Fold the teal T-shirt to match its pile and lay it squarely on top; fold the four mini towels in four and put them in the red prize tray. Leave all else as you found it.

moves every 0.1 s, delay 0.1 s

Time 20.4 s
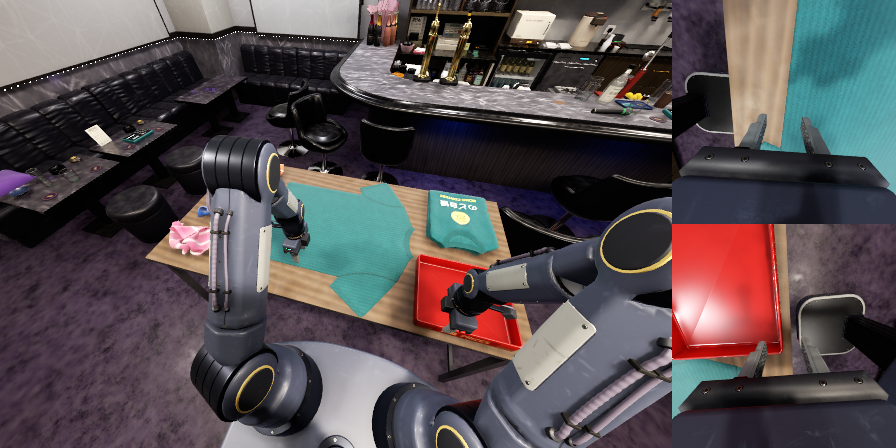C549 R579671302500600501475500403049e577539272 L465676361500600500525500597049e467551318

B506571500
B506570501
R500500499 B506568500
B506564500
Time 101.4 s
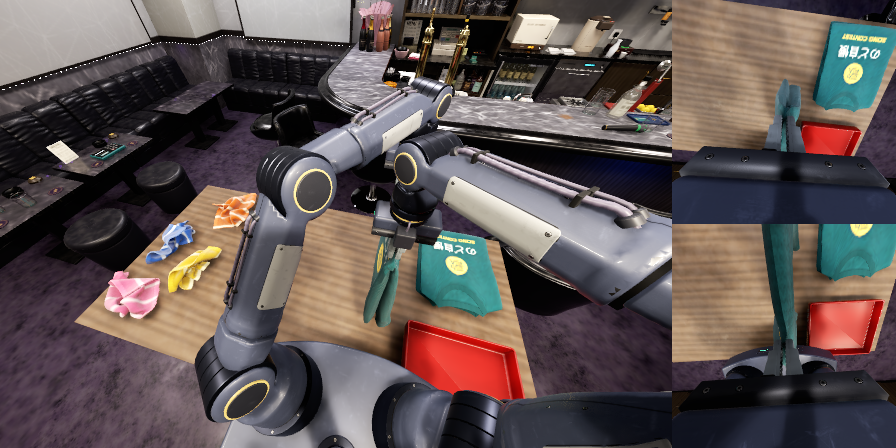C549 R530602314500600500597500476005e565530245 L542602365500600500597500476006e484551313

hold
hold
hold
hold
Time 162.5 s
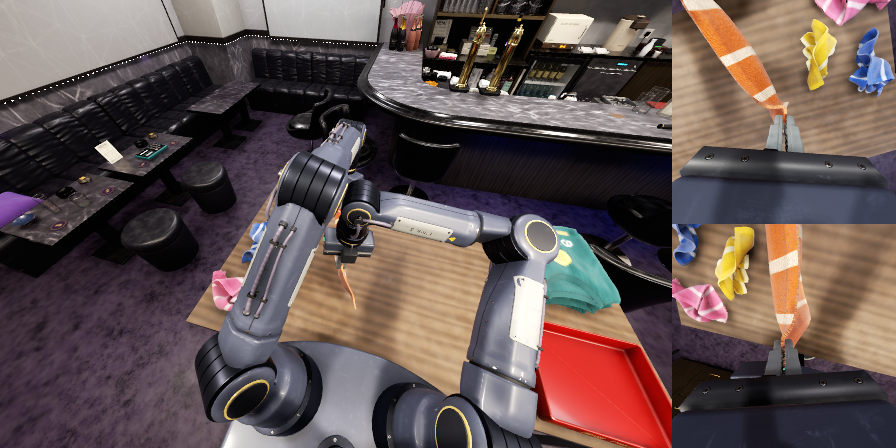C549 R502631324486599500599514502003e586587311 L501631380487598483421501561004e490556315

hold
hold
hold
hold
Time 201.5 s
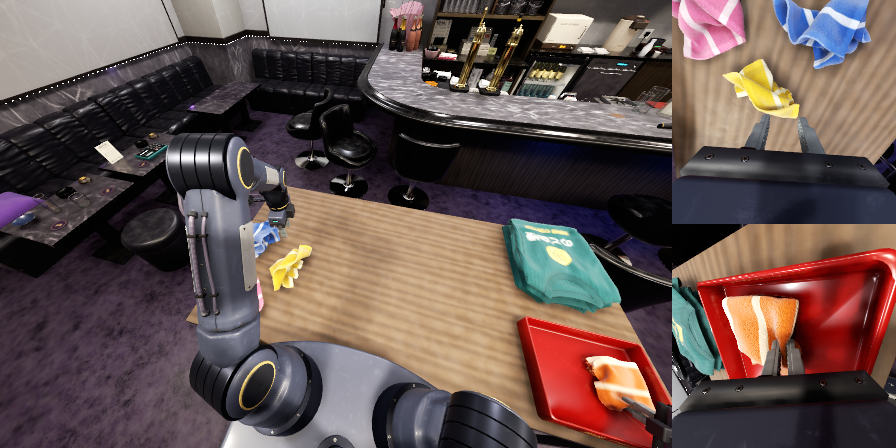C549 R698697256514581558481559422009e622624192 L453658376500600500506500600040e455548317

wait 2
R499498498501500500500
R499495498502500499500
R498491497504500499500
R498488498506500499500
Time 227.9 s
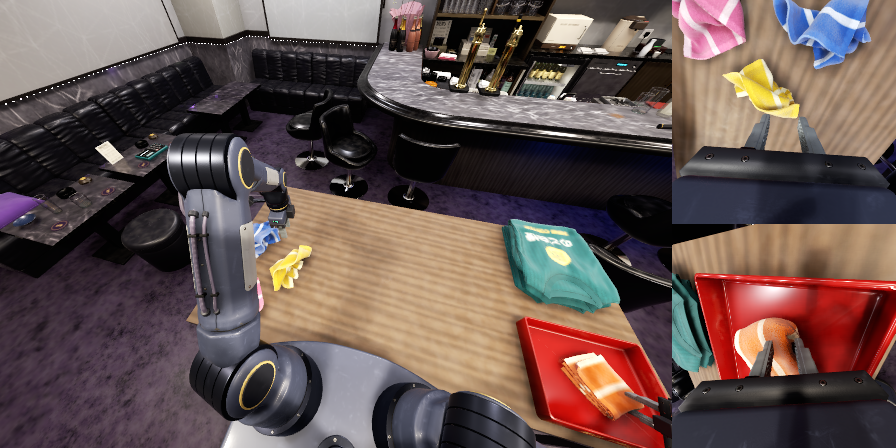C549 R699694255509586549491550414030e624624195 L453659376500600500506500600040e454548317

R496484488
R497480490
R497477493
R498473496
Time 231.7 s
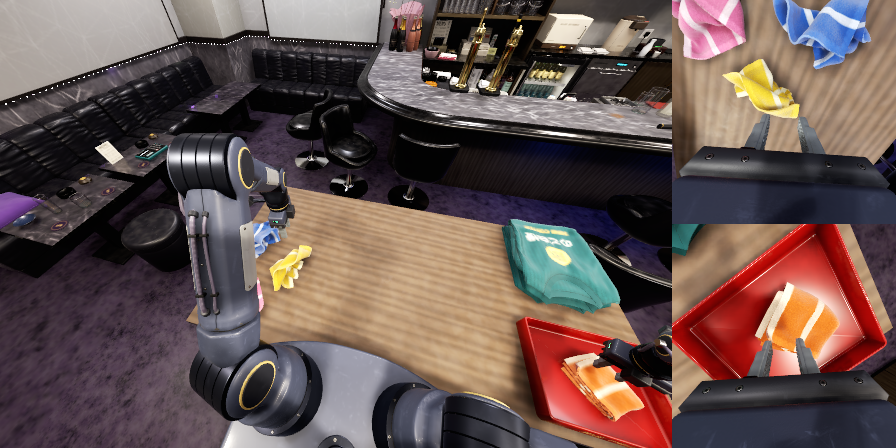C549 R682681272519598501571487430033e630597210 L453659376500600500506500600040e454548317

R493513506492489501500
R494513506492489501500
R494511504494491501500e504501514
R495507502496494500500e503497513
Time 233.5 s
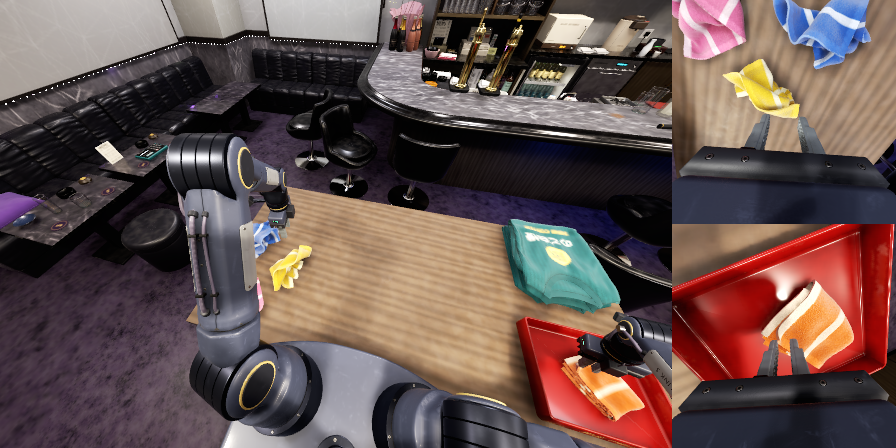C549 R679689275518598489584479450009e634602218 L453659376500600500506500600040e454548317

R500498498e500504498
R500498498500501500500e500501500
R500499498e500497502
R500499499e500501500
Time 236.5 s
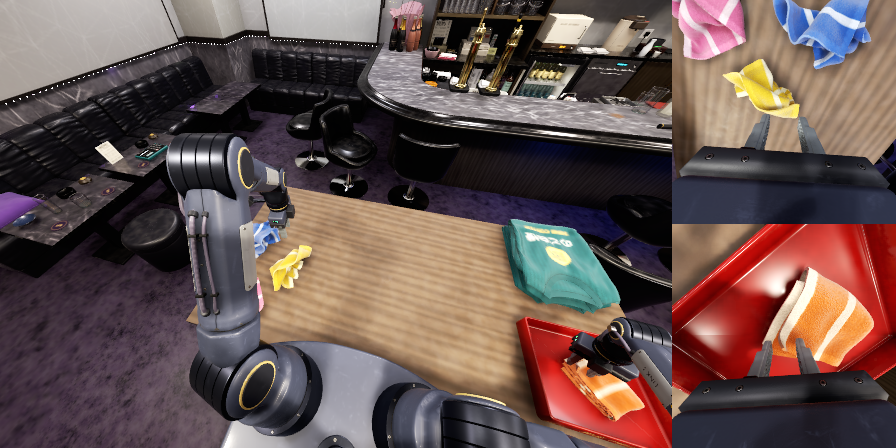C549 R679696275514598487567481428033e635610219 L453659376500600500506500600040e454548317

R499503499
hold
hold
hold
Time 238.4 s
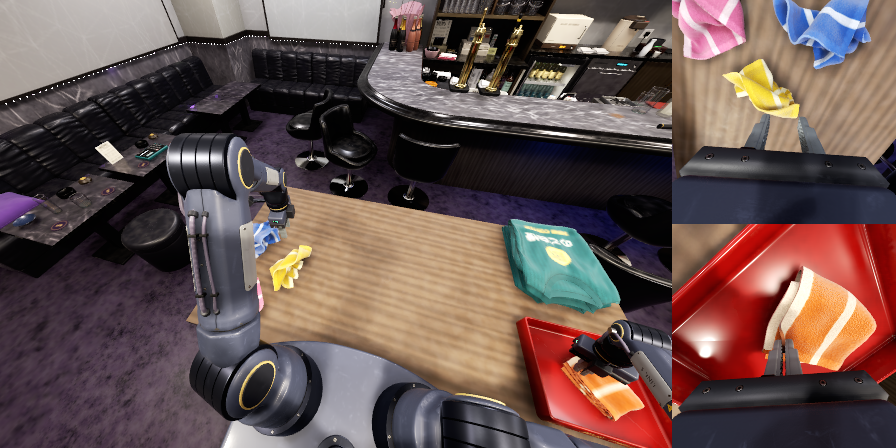C549 R680698274513598487566481427004e635611220 L453659376500600500506500600040e454548317

R500484499502502501500e499496496
R501480500502503501500
R501479500502503501500
R501479500502503501500
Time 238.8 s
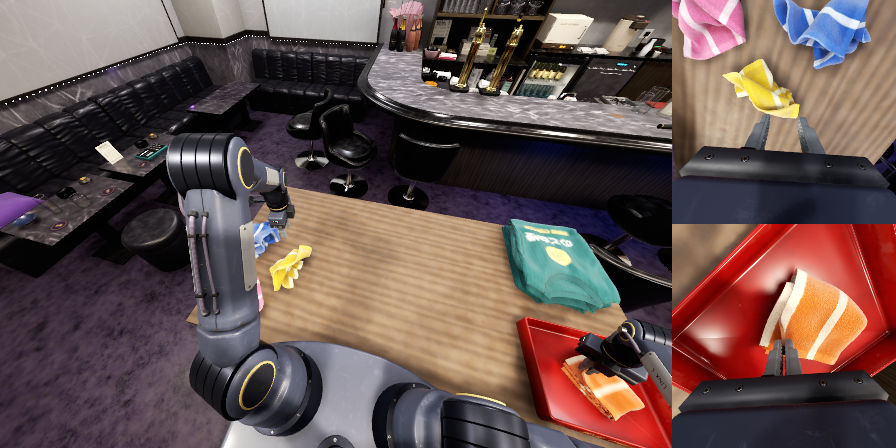C549 R681693274512599488564484425004e634609218 L453659376500600500506500600040e454548317

R500483500502503501500
R500487500
R499492500501501500500
hold
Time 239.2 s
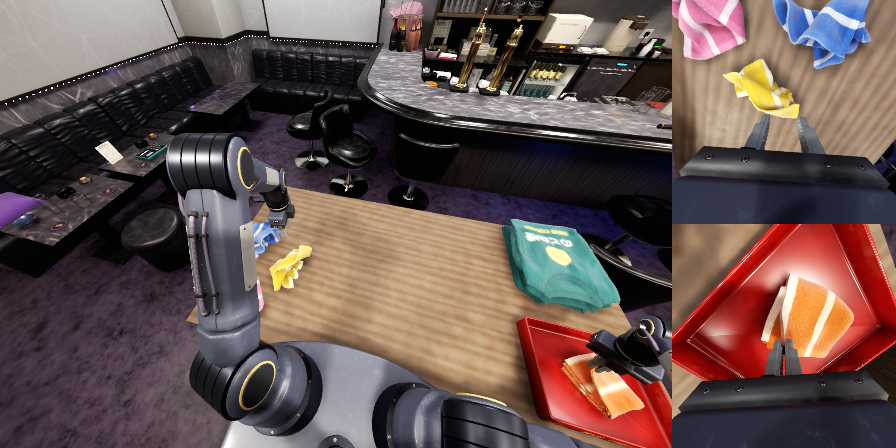C549 R681686275510599490561486422004e634605217 L453659376500600500506500600040e454548317

hold
R499499499
R499498499
R501491497501501501500
R503482495502502502500
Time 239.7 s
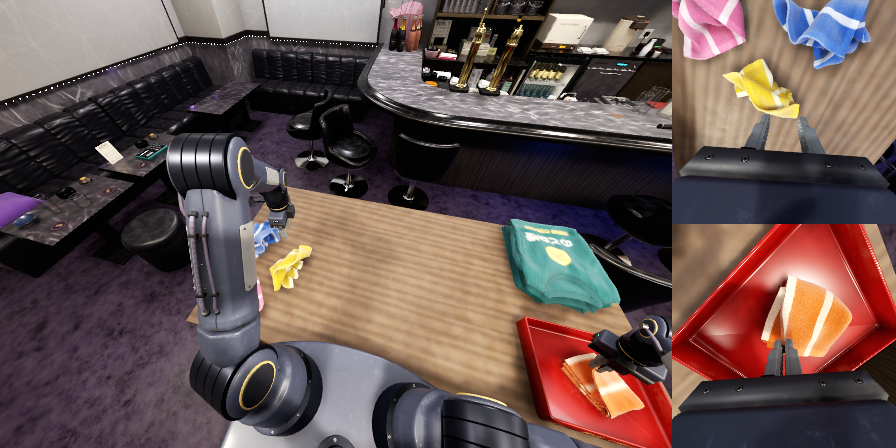C549 R681685275510599491561486422004e634605217 L453659376500600500506500600040e454548317

R505471493503504503500
R506463493504505504500
R504459493504505504500
R503457493505505504500e496487494
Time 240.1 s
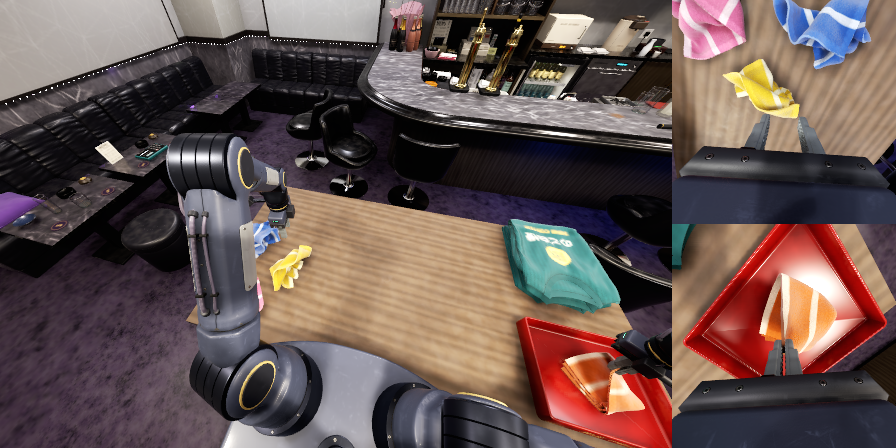C549 R684673272505600495557493418004e633600215 L453659376500600500506500600040e454548317

R500456494504505504500
R499456495503505503500
R497457497502504502500
R495457497501503501500
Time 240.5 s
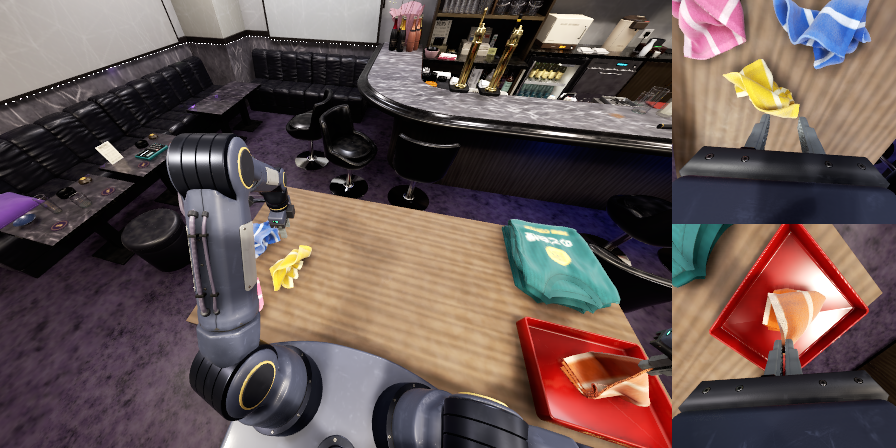C549 R684656270500600500552500414004e631594213 L453659376500600500506500600040e454548317

R493457497500503500500
R492456497500503500500
R490458498500503500500
R490458499500502500500
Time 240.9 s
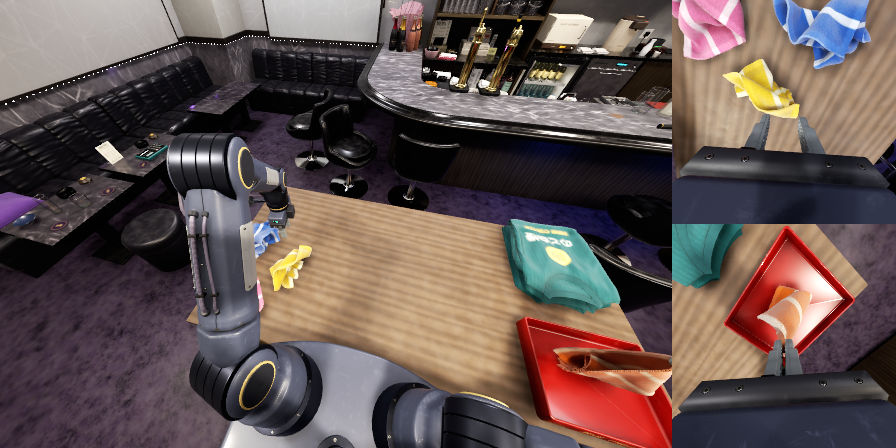C549 R682638269500600500548500412004e628584213 L453659376500600500506500600040e454548317

R488458500500502500500
R487458500500503500500
R486460501
R484459503
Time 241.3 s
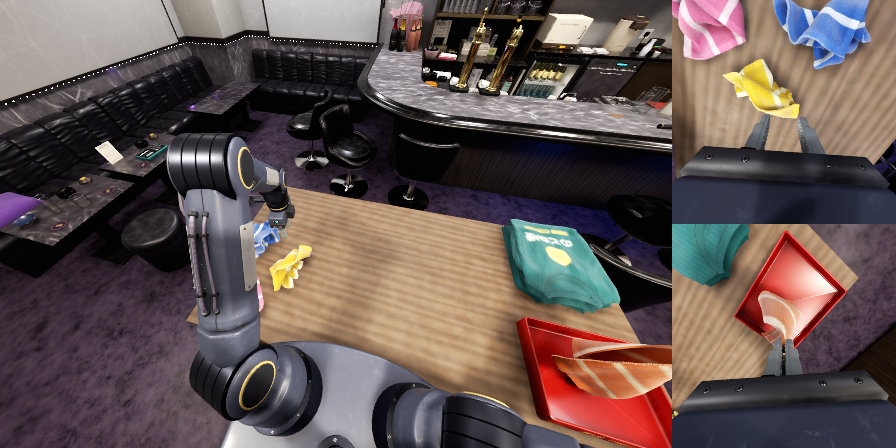C549 R677622269500600500545500411004e624576213 L453659376500600500506500600040e454548317

R481461505
R478464506
R475465507
R473467508
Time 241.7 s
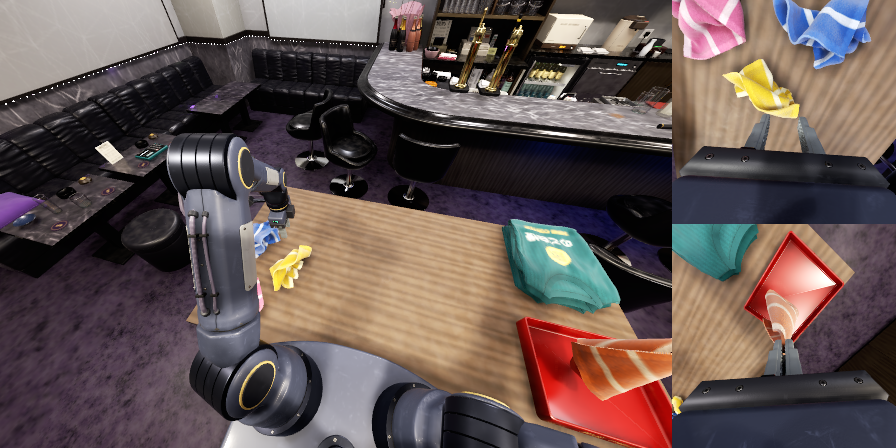C549 R670607272500600500545500411004e619568215 L453659376500600500506500600040e455548317

R471468509
R471472510
R475477509
R481483506
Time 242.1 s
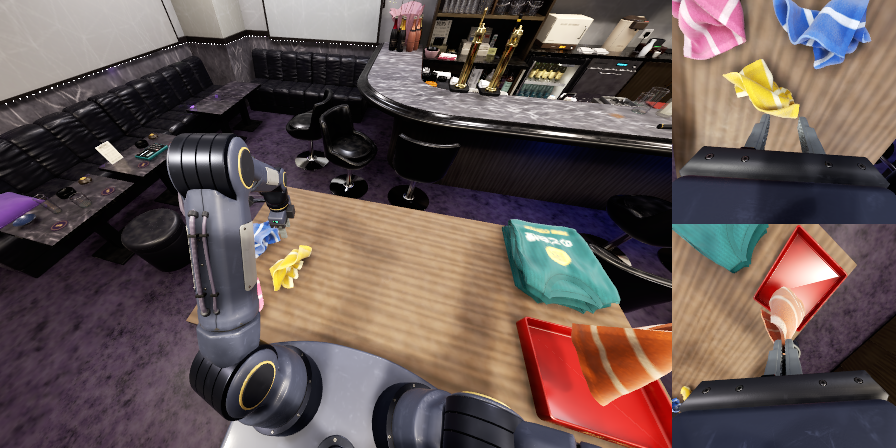C549 R659594276500600500545500411004e614560216 L453659376500600500506500600040e455548317

R489490503
hold
hold
hold
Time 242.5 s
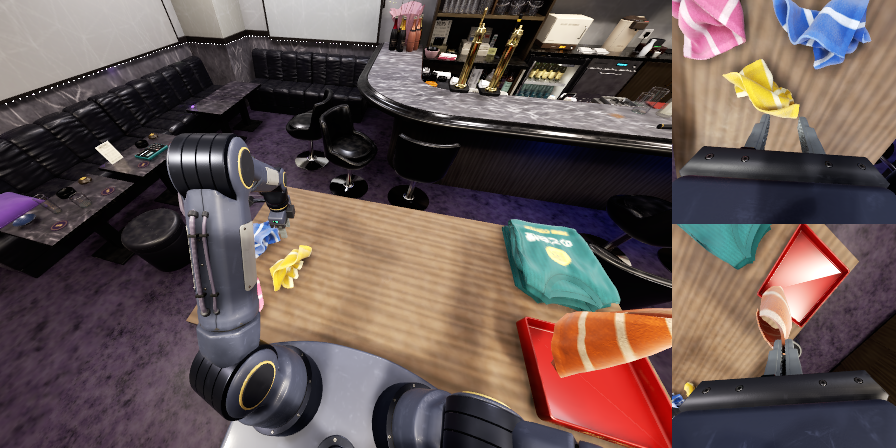C549 R655591278500600500545500411004e612558217 L453659376500600500506500600040e455548317

hold
hold
hold
R499499499500501500500
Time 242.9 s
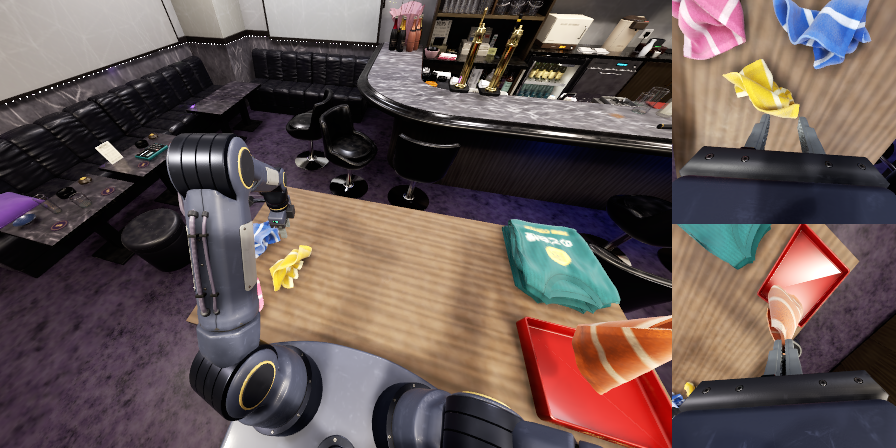C549 R655591277500600500545500411004e612558217 L453659376500600500506500600040e455548317

hold
hold
hold
hold
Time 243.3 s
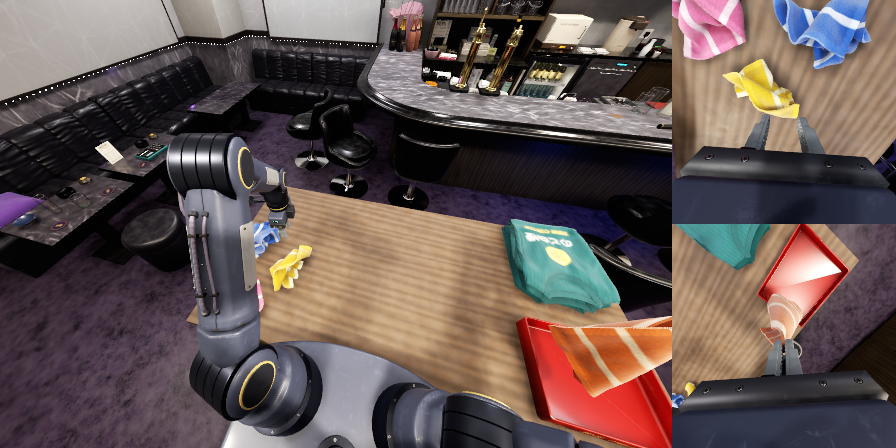C549 R655591278500600500544500410004e612558217 L453659376500600500506500600040e455548317

hold
hold
hold
hold
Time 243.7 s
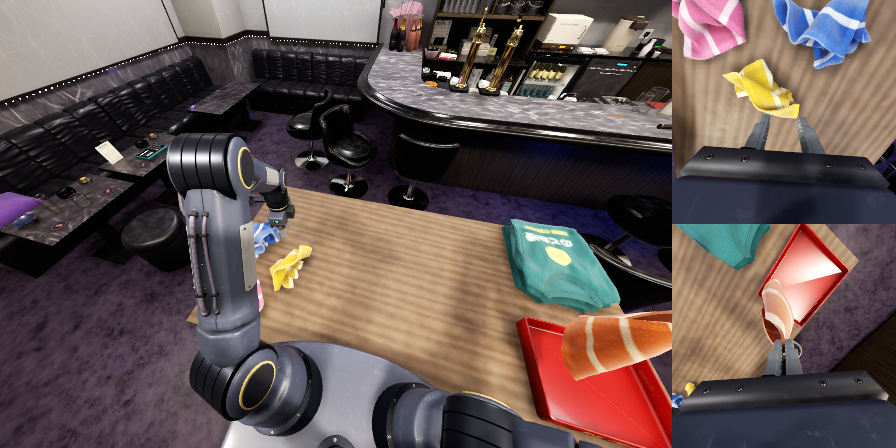C549 R655591278500600500544500410004e612558217 L453659376500600500506500600040e455548317

hold
hold
hold
hold
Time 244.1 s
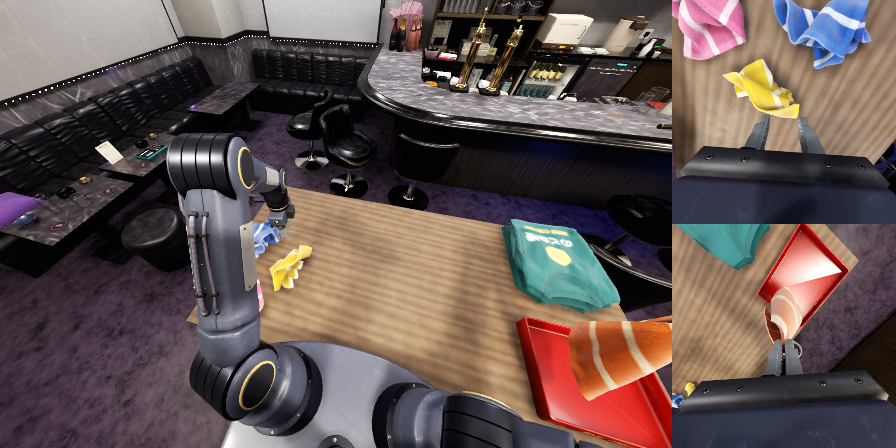C549 R655591277500600500544500410004e612558217 L453659376500600500506500600040e455548317

hold
hold
hold
hold
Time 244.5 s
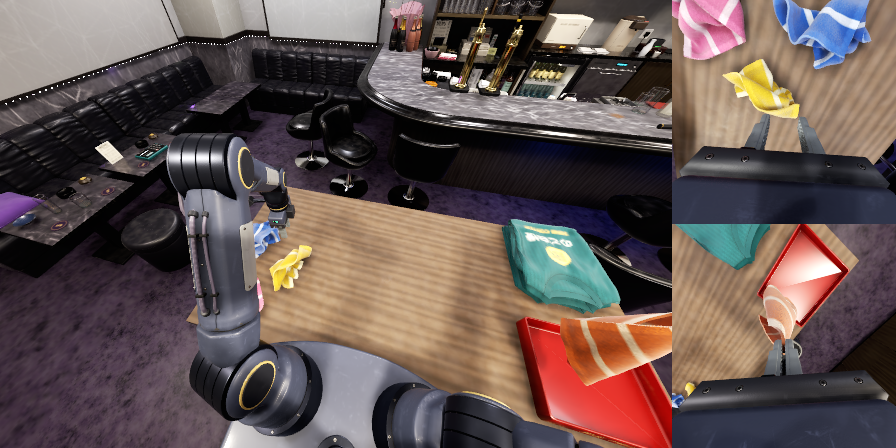C549 R655591278500600500544500410004e612558217 L453659376500600500506500600040e455548317

hold
hold
hold
hold
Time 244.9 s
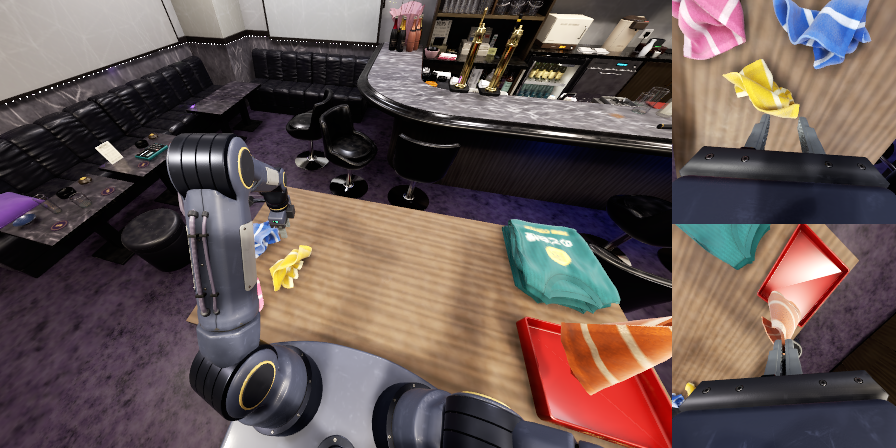C549 R655591277500600500544500410004e612558217 L453659376500600500506500600040e455548317

hold
hold
hold
hold
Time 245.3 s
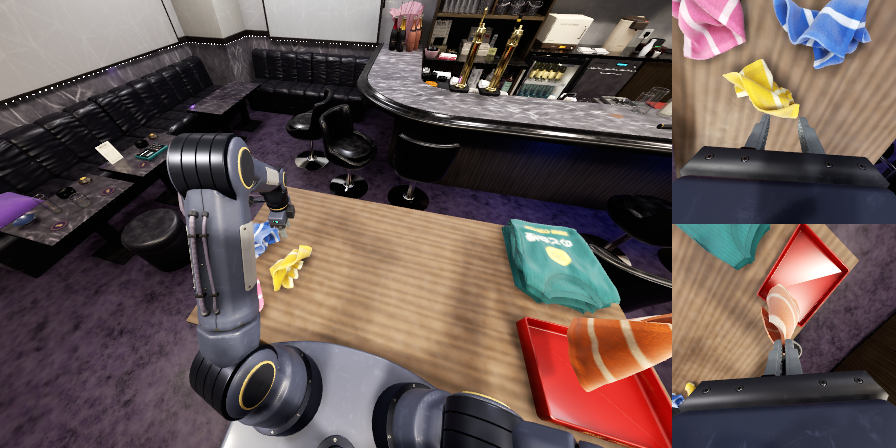C549 R655591278500600500544500410004e612558217 L453659376500600500506500600040e455548317

hold
hold
hold
hold
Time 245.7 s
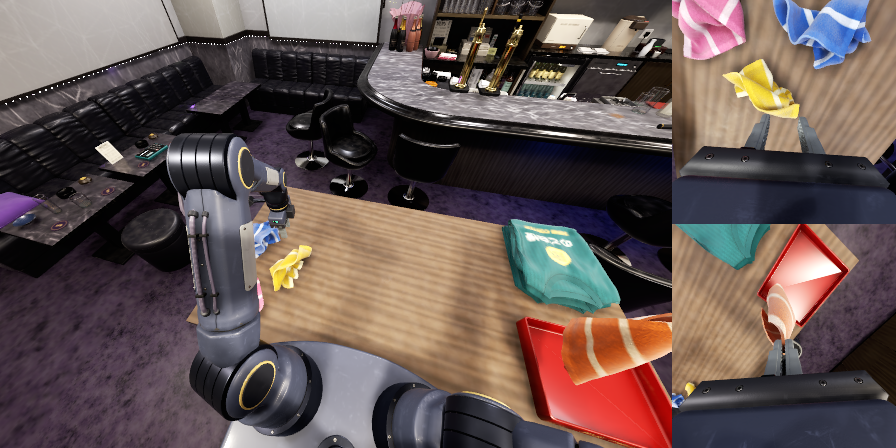C549 R655591278500600500544500410004e612558217 L453659376500600500506500600040e455548317

hold
hold
hold
hold
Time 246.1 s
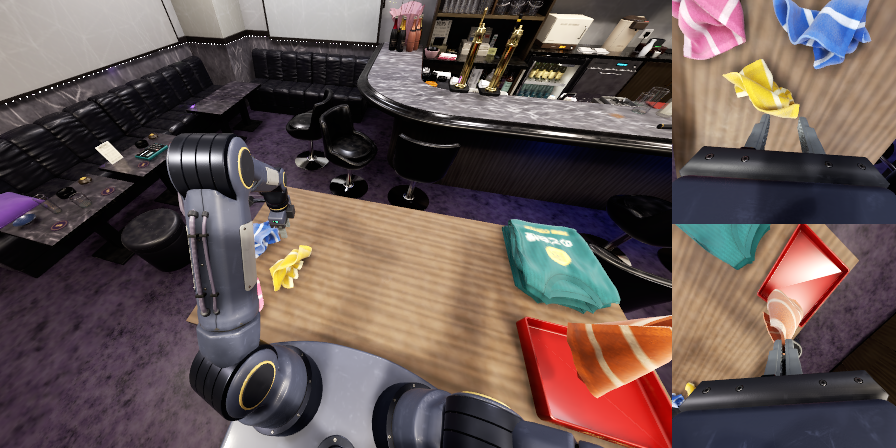C549 R655591278500600500544500410004e612558217 L453659376500600500506500600040e455548317

hold
hold
hold
hold
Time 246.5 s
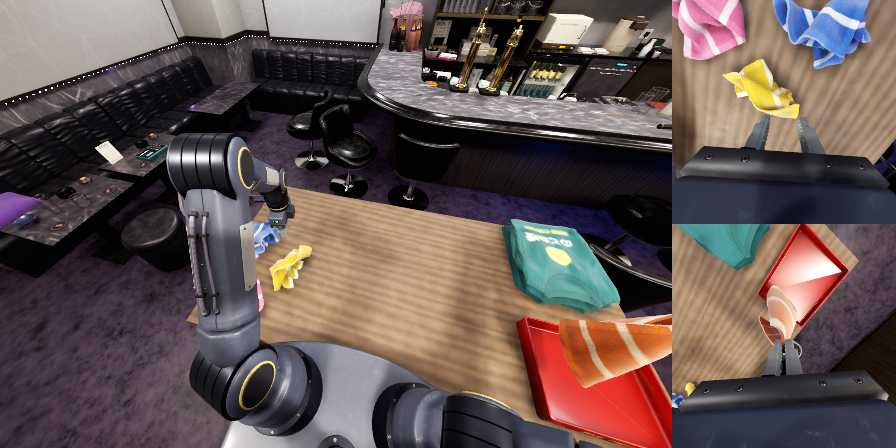C549 R655591278500600500544500410004e612558217 L453659376500600500506500600040e455548317

hold
hold
hold
hold
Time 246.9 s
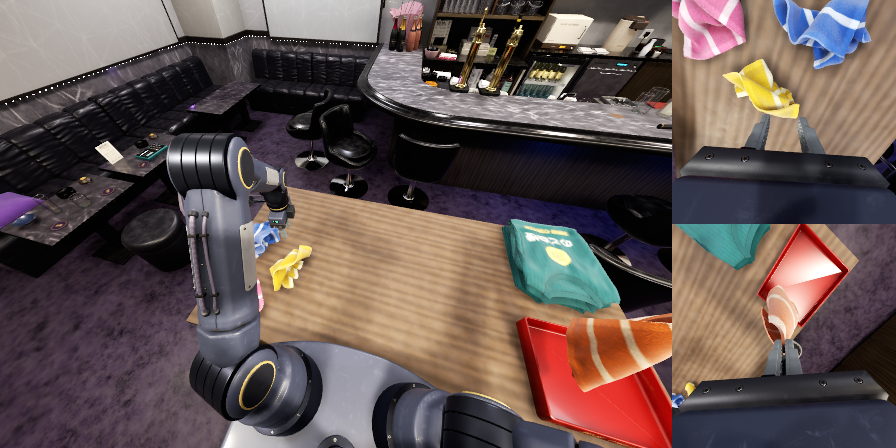C549 R655591277500600500544500410004e612558217 L453659376500600500506500600040e455548317

hold
hold
hold
hold
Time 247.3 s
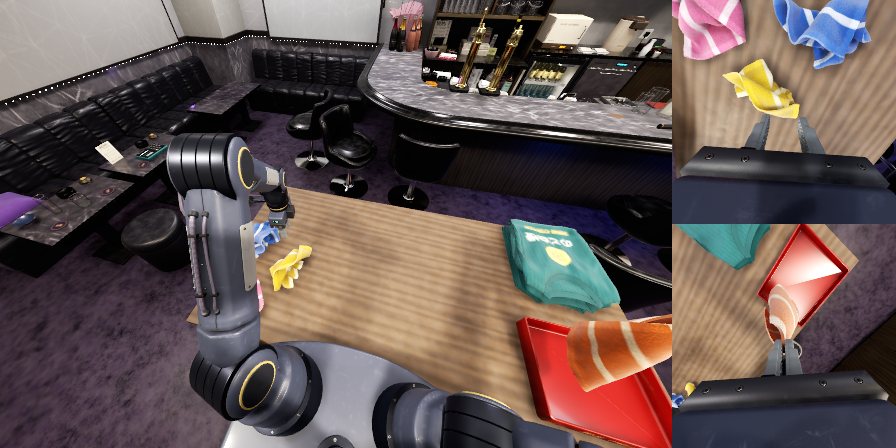C549 R655591278500600500544500410004e612558217 L453659376500600500506500600040e455548317

hold
hold
hold
hold
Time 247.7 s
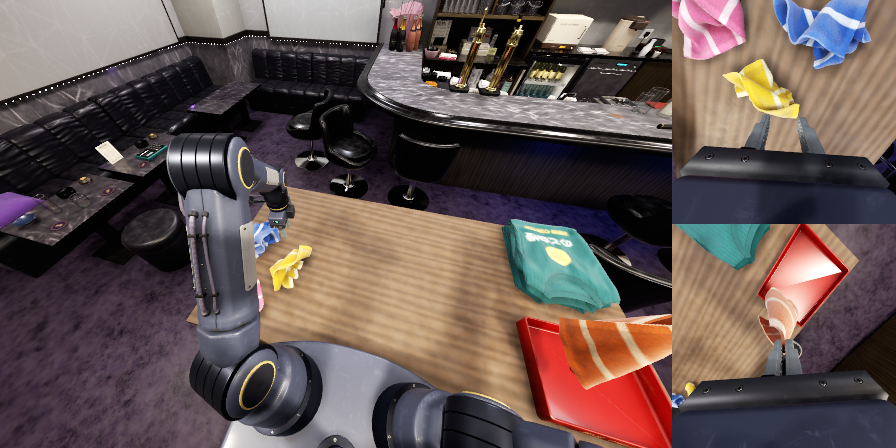C549 R655591278500600500544500410004e612558217 L453659376500600500506500600040e455548317

hold
hold
hold
hold
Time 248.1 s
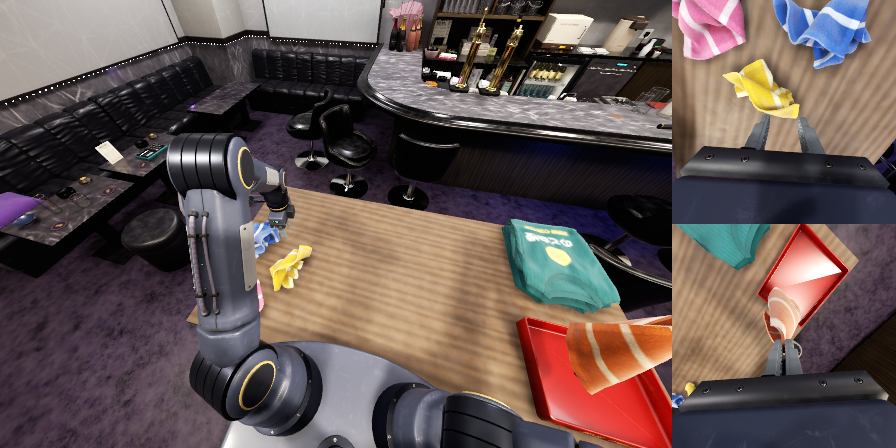C549 R655591278500600500544500410004e612558217 L453659376500600500506500600040e455548317

hold
hold
hold
hold
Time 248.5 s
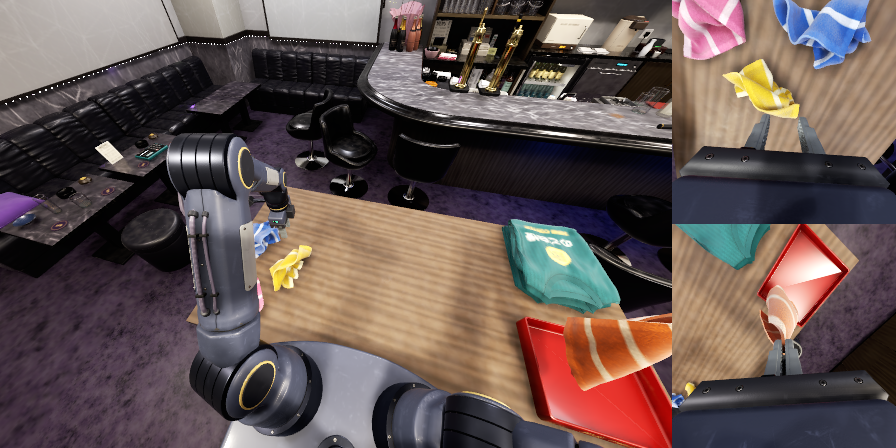C549 R655591277500600500544500410004e612558217 L453659376500600500506500600040e455548317

hold
hold
hold
hold
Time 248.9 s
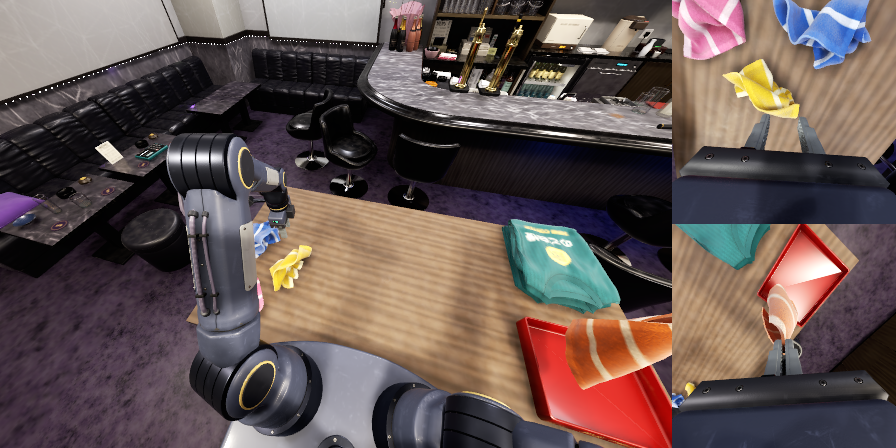C549 R655591278500600500544500410004e612558217 L453659376500600500506500600040e455548317

hold
hold
R492499503500498500500
R485499507500497500500
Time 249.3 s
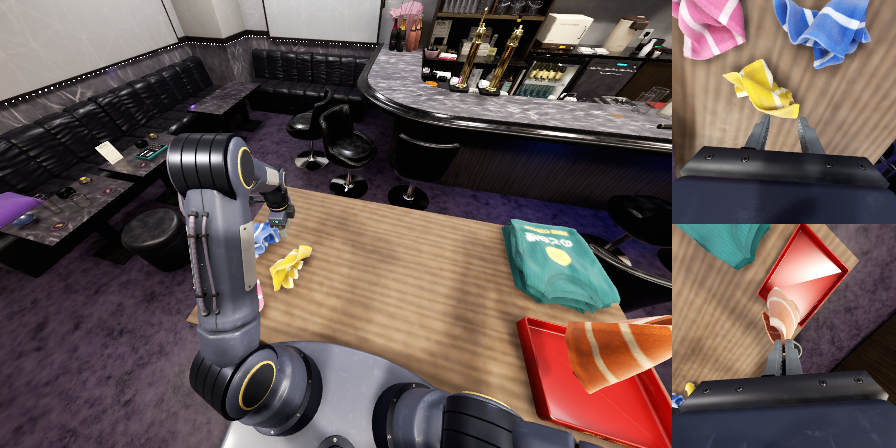C549 R655591278500600500544500410004e612558217 L453659376500600500506500600040e455548317

R475499513500495500500
R470499517500494500500
R467499519500493500500
R466499520500492500500
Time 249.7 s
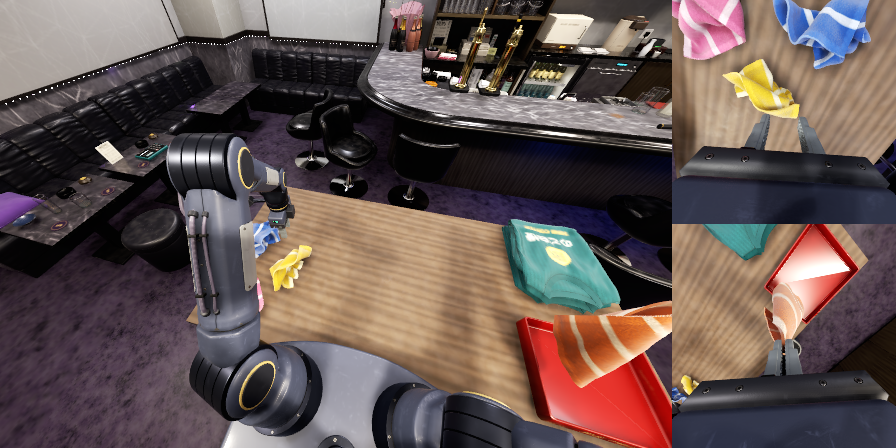C549 R646591284500600500551500414004e611556217 L453659376500600500506500600040e455548317

R466499520501492500500
R466499519501493500500
R466499519500493500500
R466499519500493500500
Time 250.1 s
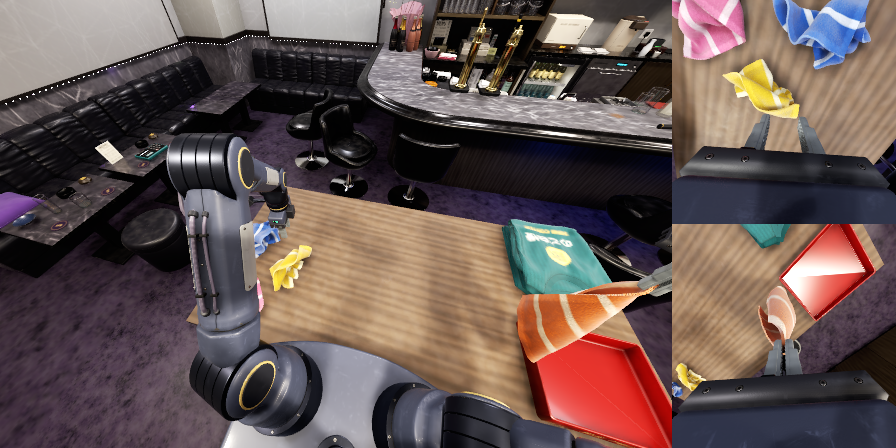C549 R632591292500600500559500420004e610555219 L453659376500600500506500600040e455548317

R466499520500493500500
R467499518500493500500e497494513
R466499519501492501500e496493514
R467499519501492501500
